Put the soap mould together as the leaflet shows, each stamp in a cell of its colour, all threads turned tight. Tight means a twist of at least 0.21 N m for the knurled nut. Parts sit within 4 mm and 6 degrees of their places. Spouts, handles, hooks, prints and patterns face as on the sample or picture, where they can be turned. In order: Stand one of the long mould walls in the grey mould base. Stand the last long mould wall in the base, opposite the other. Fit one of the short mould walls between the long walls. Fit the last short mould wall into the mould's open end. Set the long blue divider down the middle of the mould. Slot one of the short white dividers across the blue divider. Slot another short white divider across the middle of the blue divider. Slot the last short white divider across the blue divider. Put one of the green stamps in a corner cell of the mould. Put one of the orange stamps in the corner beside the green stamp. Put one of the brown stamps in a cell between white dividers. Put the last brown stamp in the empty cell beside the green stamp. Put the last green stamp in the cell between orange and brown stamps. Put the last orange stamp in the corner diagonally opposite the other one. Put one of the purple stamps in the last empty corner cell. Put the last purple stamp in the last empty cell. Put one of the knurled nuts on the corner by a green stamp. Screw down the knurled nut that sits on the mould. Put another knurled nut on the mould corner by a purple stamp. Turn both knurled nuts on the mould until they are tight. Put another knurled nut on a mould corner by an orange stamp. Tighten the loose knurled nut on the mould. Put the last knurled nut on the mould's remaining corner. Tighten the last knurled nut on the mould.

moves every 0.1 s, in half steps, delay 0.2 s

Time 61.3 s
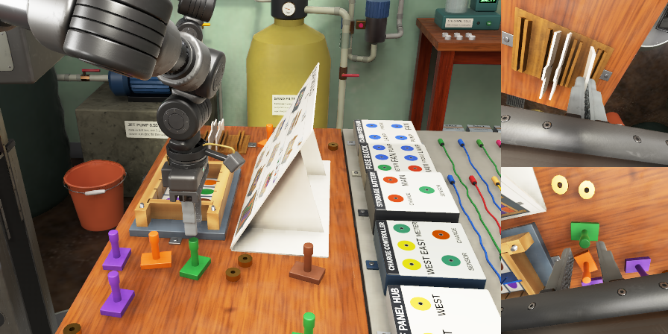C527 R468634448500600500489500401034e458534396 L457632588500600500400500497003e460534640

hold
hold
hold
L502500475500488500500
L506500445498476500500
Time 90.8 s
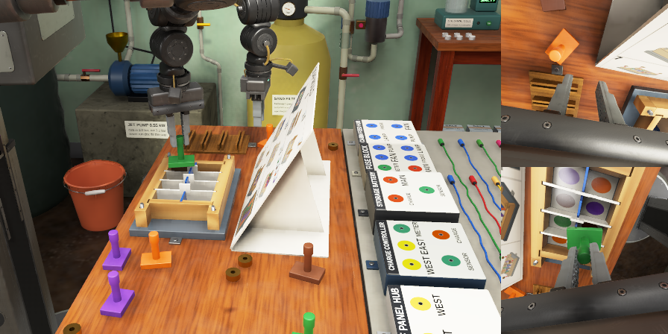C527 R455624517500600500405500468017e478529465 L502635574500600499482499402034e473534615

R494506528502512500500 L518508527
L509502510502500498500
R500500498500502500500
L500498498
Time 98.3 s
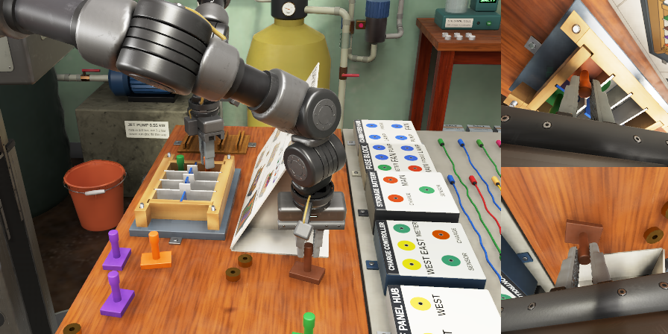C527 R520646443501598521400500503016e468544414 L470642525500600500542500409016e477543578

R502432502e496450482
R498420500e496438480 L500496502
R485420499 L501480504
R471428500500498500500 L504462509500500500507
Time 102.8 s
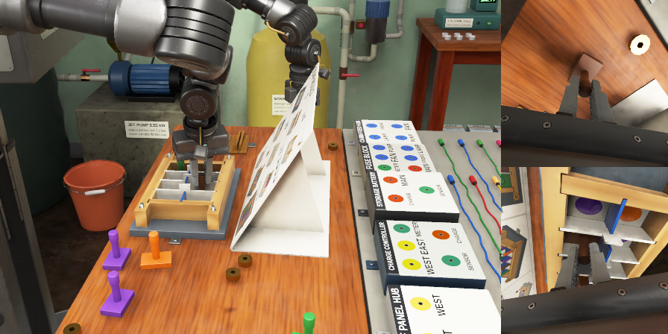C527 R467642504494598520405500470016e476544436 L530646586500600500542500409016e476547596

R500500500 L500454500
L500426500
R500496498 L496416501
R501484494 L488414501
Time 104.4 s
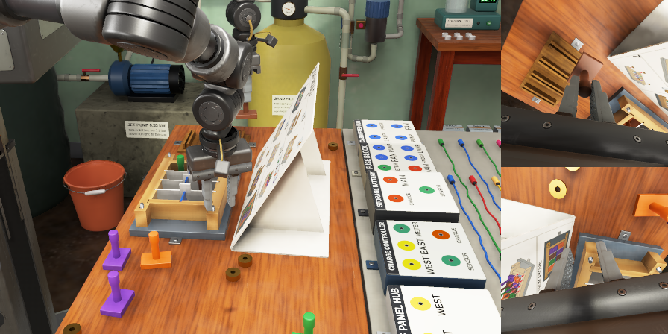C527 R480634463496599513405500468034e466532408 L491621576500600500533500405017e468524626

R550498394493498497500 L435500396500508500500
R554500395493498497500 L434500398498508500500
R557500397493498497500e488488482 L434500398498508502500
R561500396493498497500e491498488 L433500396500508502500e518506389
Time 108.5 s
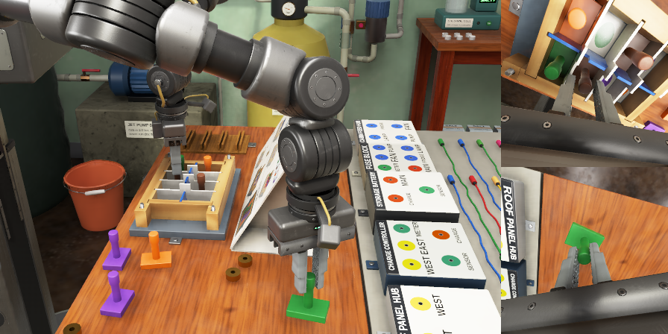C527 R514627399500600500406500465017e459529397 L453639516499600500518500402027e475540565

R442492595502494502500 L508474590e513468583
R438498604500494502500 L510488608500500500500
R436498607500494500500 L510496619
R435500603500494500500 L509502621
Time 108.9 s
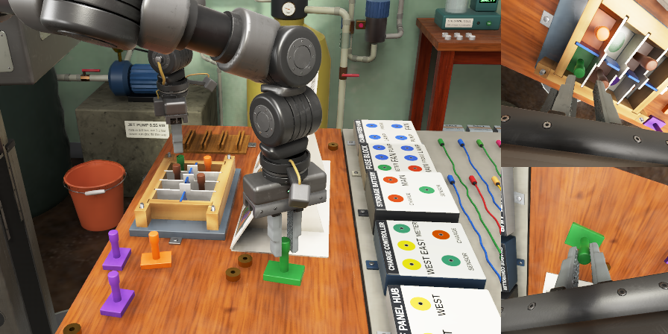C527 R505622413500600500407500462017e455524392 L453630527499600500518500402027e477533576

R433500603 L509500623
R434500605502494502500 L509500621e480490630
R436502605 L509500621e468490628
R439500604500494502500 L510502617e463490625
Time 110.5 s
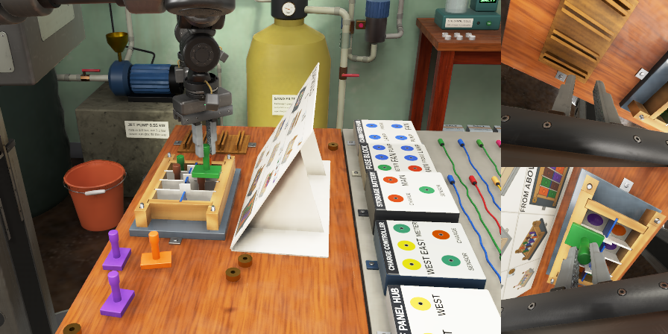C527 R471622500500600500414500449017e478527446 L458631583500600500518500402027e464530635

R495522534502498500500
R497516515
hold
hold
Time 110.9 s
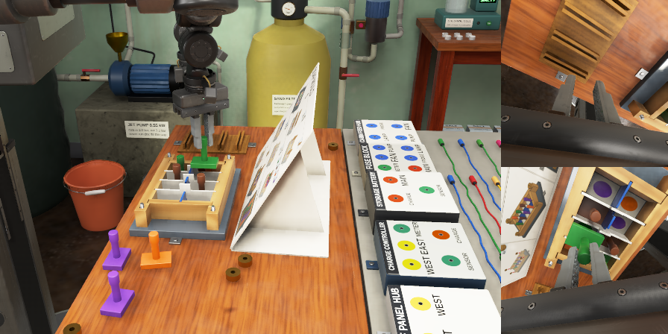C527 R469625514500600500415499447017e478531459 L458630583500600500518500402027e464530635

hold
R498506498498500500490
R498514498
R498520498
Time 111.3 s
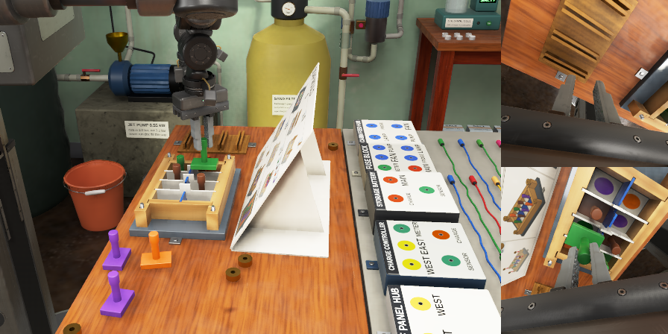C527 R469626514500600500415500447017e478531460 L458630583500600500518500402027e464530635

R500520498 L500500500
R500526498
R500532500
R498538500
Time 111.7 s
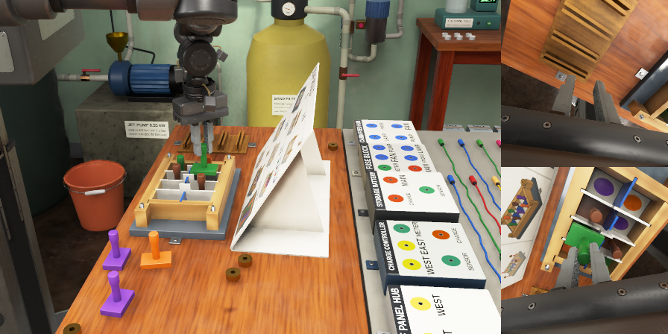C527 R468629514500600499415499447016e478534461 L458630583500600500518500402027e464530635

R498540500
R500538500
R500536500e497520505
R500528500
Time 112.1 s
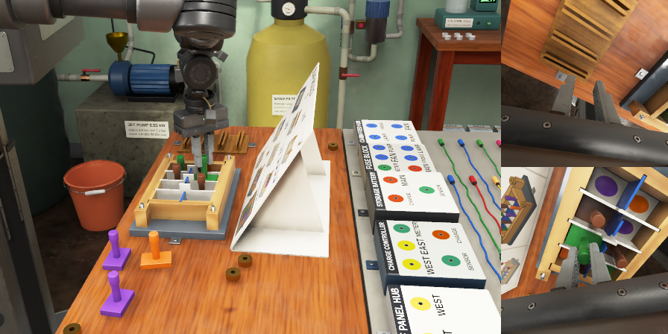C527 R468637514500600499415499447016e478539461 L458630583500600500518500402027e464530635

R500522498
hold
hold
hold
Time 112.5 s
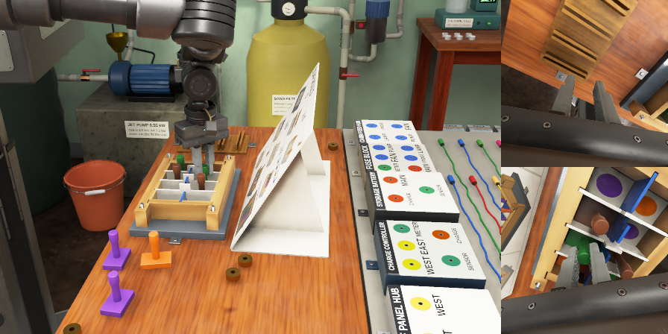C527 R468642514500600499415499447016e477543462 L458630583500600500518500402027e464530635

R500502500500500500511
hold
hold
R500496500
R500478500
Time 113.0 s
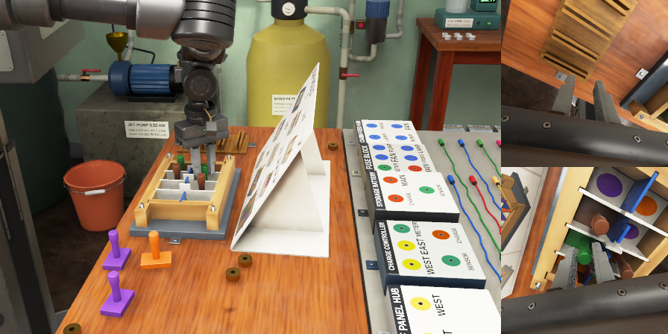C527 R468642514499600499415499447027e477543462 L458631583500600500518500402027e464530635

R500460498500500498507
R497448486
R489448472
R482458449500502502500
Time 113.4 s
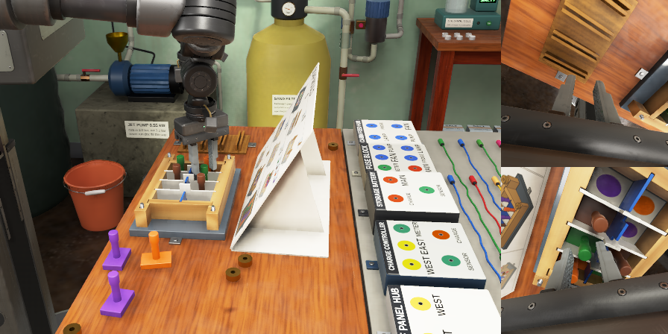C527 R468639514500600499415500447034e478541462 L458630583500600500518500402027e464530635

R475472428500504502500
R471486408
R467496399500504500500e492490412
R464500395500504500500
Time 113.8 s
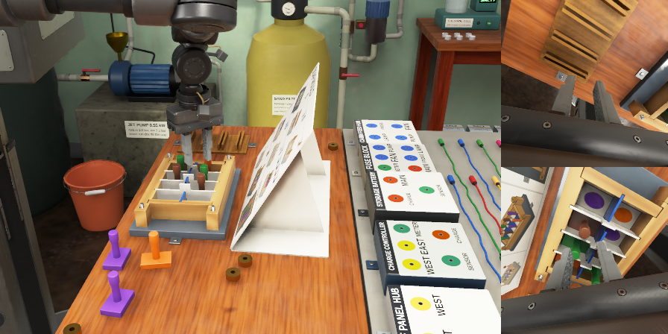C527 R465630505500600500414500448034e478535452 L458631583500600500518500402027e464530635

R464500397500504500500
R464500395500504500500
R464500393500504500500
R464502395500504500500
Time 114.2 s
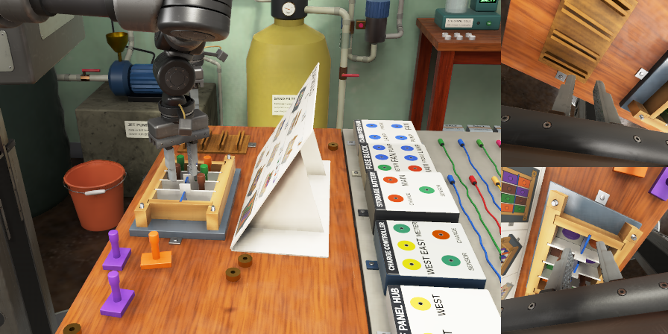C527 R459630485500600500413500450034e476534434 L458630583500600500518500402027e464530635

R467504399498504502500
R469512411498504502500
R475522428e457512426
R483532453500502500500
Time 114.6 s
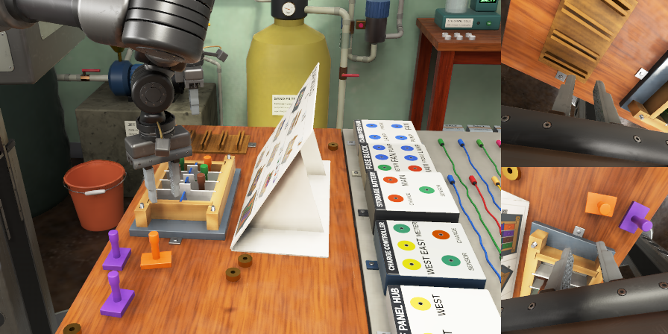C527 R452630465500600500412500453034e469535413 L458630583500600500518500402027e464530635

R492534473
R497522488
R500510498
hold
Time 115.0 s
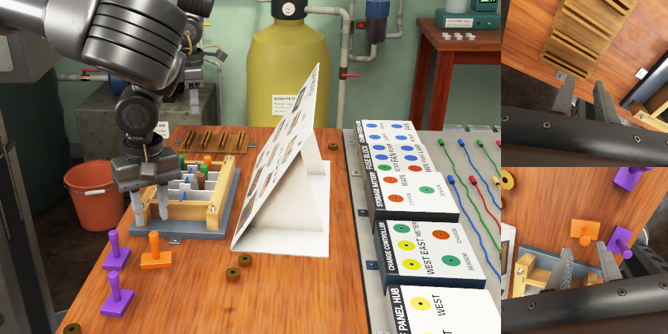C527 R448635454500600500411500454034e461538401 L458630582500600500518500402027e464530635

hold
hold
R500514500
R500530500
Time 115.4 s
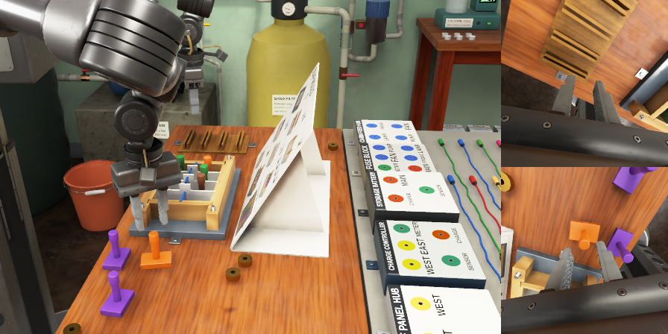C527 R448637454500600500411500454034e461540401 L458630583500600500518500402027e464530635

R500542500
R500540500
R500532500
R500524500
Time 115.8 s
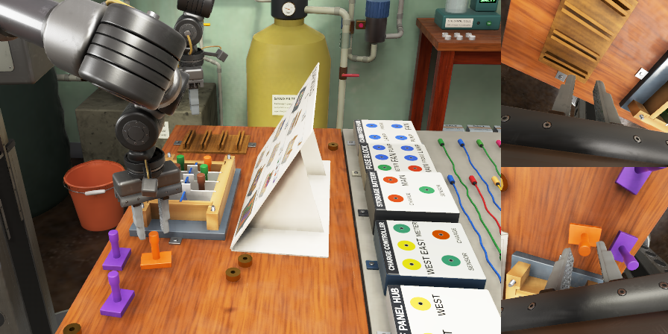C527 R448642454500600500411500454034e460544401 L458630583500600500518500402027e464530635

hold
hold
hold
R500500500500500500466
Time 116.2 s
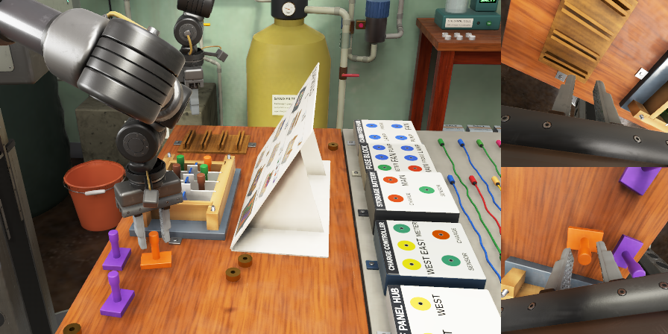C527 R449646454500600500411500454034e460548401 L458630583500600500518500402027e464530635

hold
hold
hold
hold
hold
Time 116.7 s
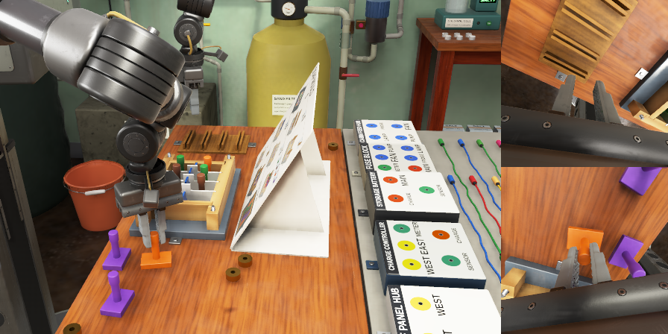C527 R449646454500600500411500454016e460548401 L458630583500600500518500402027e464530635

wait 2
R498478500500500500506
R498456500
R500430500
R501420504
R502420516500502500500e521428522
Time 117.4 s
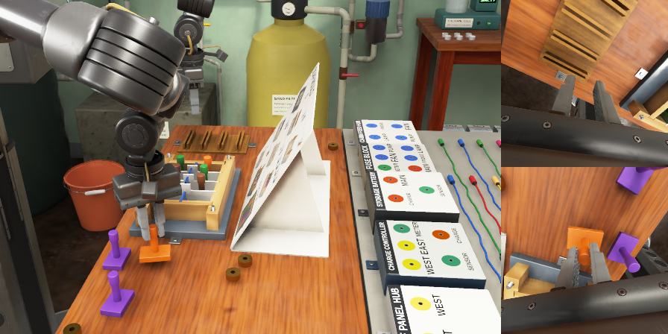C527 R448641454500600500411500454017e460545401 L458630583500600500518500402027e464530635

R502432534500506500500
R504450561500510500500
R505470585500512500500
R507488605498514500500
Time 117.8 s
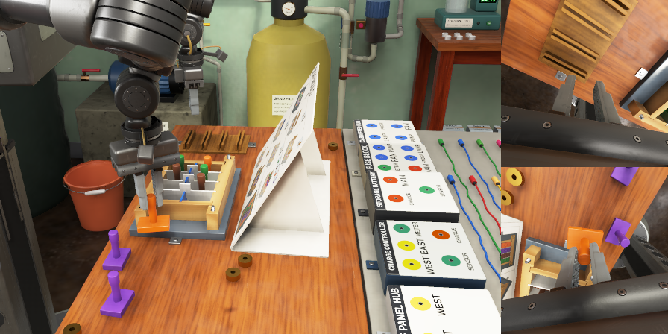C527 R449627458500600500410500457017e464532404 L458630582500600500518500402027e464530635

R508496615500516500500
R506502616500516500500
R505504603502514500500
R504508579502512500500
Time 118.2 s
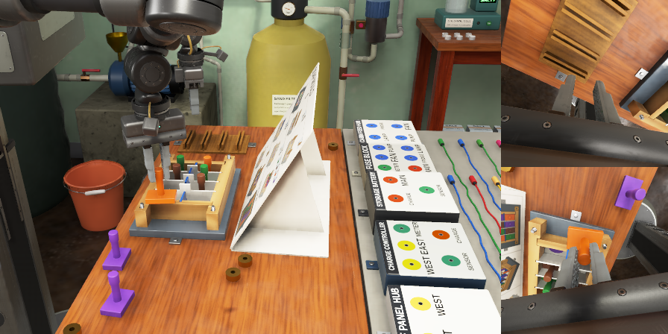C527 R450624478500600500406500466017e474529427 L458630583500600500518500402027e464530635

R503508557502510500500e509504557
R500508529
R500502510
hold
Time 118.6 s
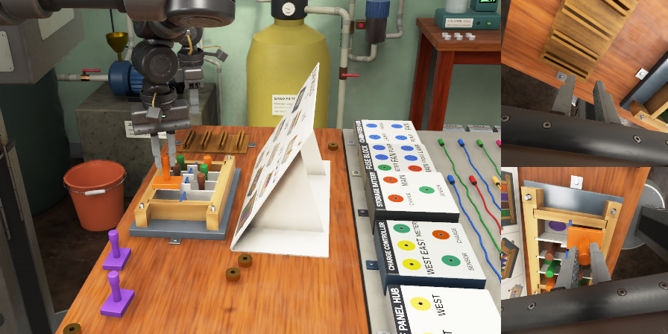C527 R451625493500600500404500473017e478531445 L458630583500600500518500402027e464530635

hold
hold
R498506500498500500490
R496514501
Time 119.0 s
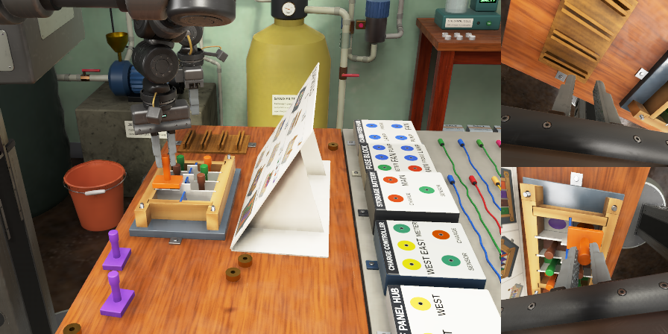C527 R451626494500600500404500473017e478531446 L458630583500600500518500402027e464530635

R496520501
R498520498
R500526498
R502532498
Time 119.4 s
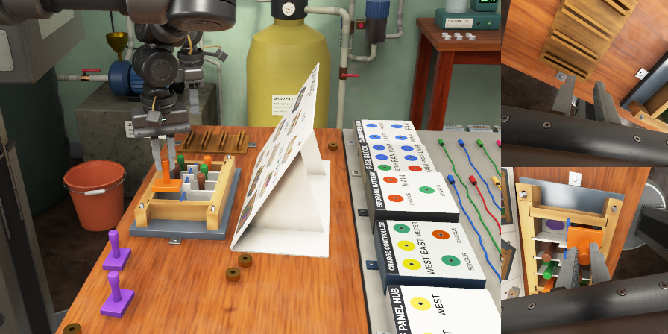C527 R450628494500600499404500473016e478533447 L458631583500600500518500402027e464530635

R500538500
R500540500
R500540500
R500536500
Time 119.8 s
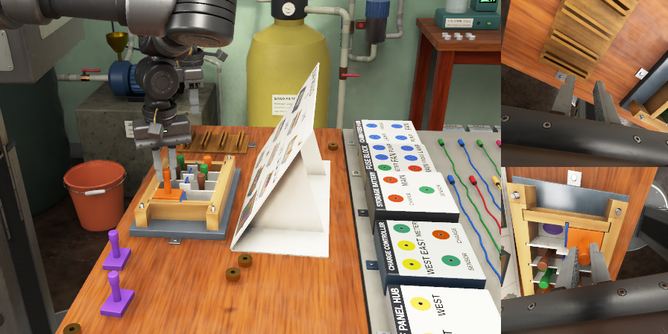C527 R450635494500600499404500473016e478538447 L458630583500600500518500402027e464530635

R500528500
R500520500
R500510500
hold
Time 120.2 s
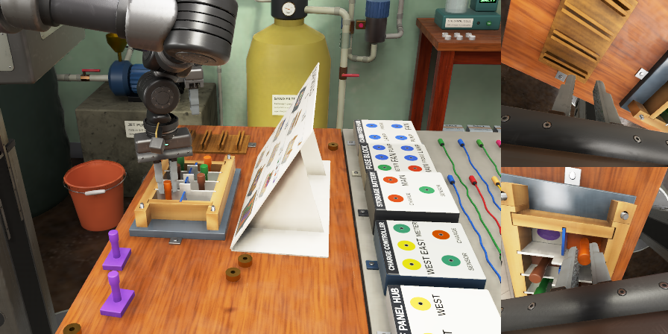C527 R450641494500600499404500473016e477545447 L458630583500600500518500402027e464530635

hold
R500502500500500500511
hold
R500500500
R500498500
R499480496
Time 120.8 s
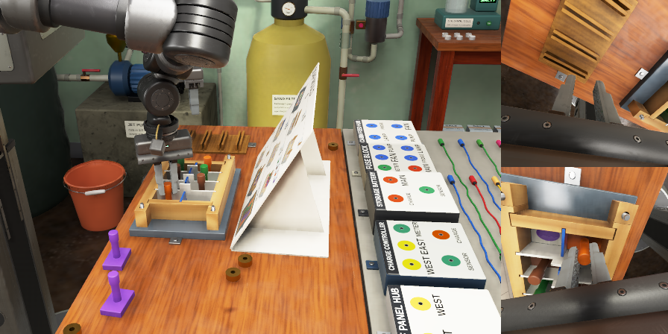C527 R450642494500600499404500473020e477546447 L458631583500600500518500402027e464530635

R500462490500502500507
R502452471500504500500
R505456450500508500500e498454447
R507470421500510502500e487464415
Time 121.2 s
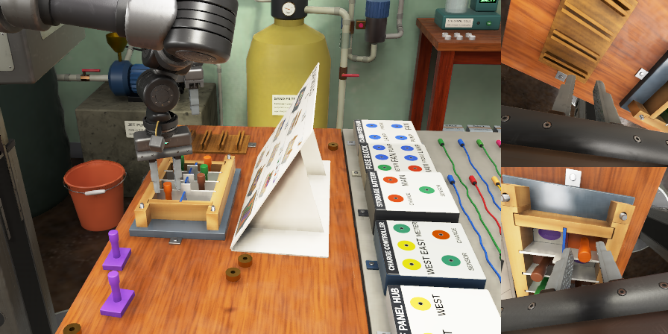C527 R450639493500600499404500474034e477543446 L458630583500600500518500402027e464530635

R508484398500514502500e476474384
R506496382500516500500
R504498380500516500500
R491500381500516500500
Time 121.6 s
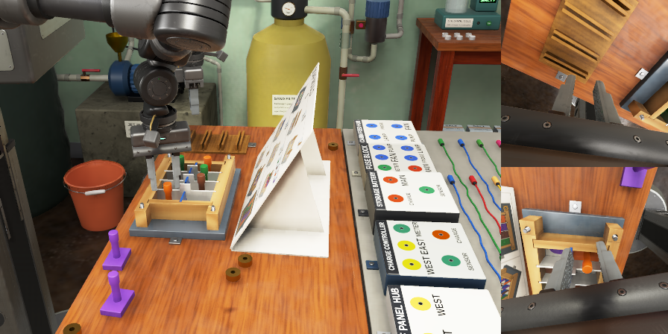C527 R452632479500600499402499480034e475536430 L458631583500600500518500402027e464530635

R480500384500516500500
R462500386500516500500
R452500388500516500500e406494384
R447502395500516500500e398494394
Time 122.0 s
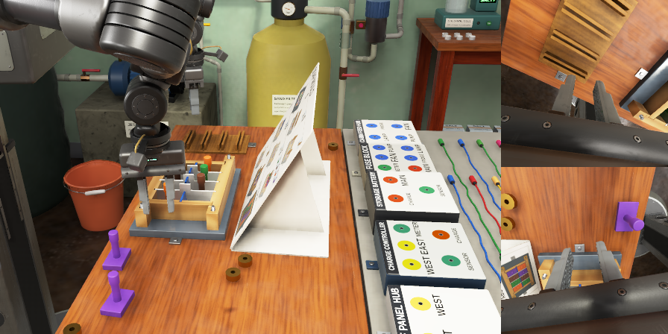C527 R451632456500600500400500491034e463535404 L458630583500600500518500402027e464530635

R449504403500514500500
R458504421500512500500
R465512438498510500500
R482506465e449514466
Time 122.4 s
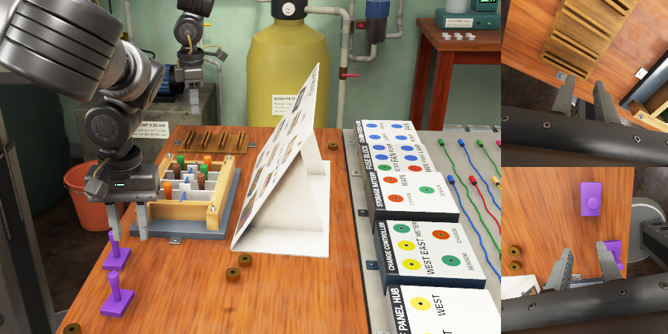C527 R441632435500600500400500501034e444534381 L458630582500600500518500402027e464529635

Re478510484
R500500500
hold
hold
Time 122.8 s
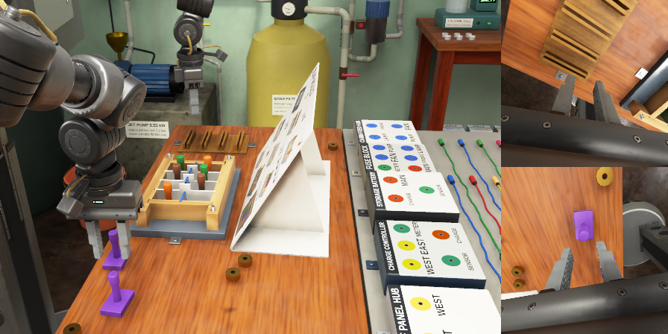C527 R437634427500600500400500506034e431536373 L458630582500600500518500402027e464530635

R502500500 L502500500
R504500501 L504500499 B498500500
R510500500 L508500500 B496500500
R513500501 L513500501 B493500500
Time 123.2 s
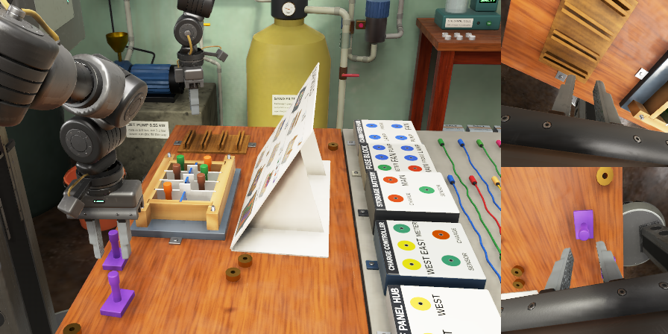C527 R437634427500600500400500506034e432536373 L458630583500600500518500402027e464530635

R516500500 L518498500 B491500500
R521500501 L520498499 B489500500
R527498500 L524498499 B488500500
R529498500 L529500500 B487500500
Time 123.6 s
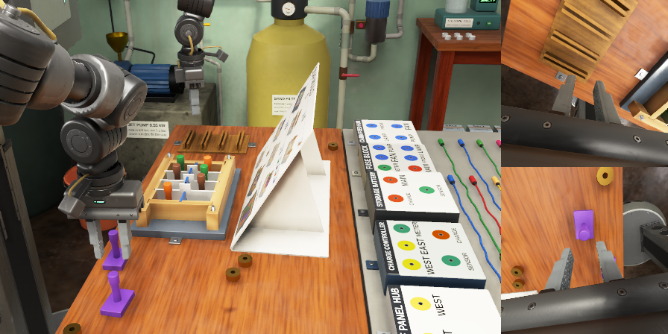C527 R437634427499600500400499506034e430536374 L458631583500600500518500402027e461529635

R533500499 L533500501 B485500500
R533500501 L533500501 B484500500
R533500501 L533500501 B484500500
R533498501 L533500501 B484500500
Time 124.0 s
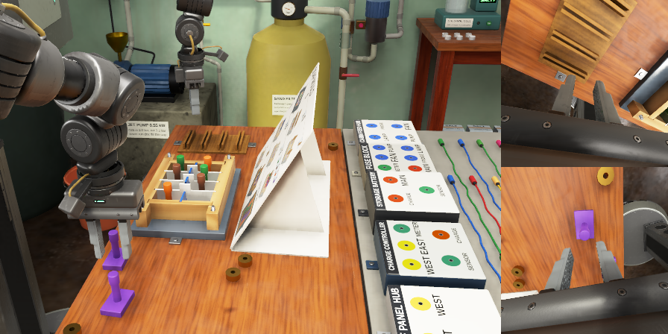C527 R437634427499600500400499506034e427535375 L458631582500600500518500402027e456529634

R535500500 L535500500e507492486 B483500501
R537500500 L537500500 B483500501
R533500499 L533498501 B484500500
R531500499e512494506 L529500502 B486500500
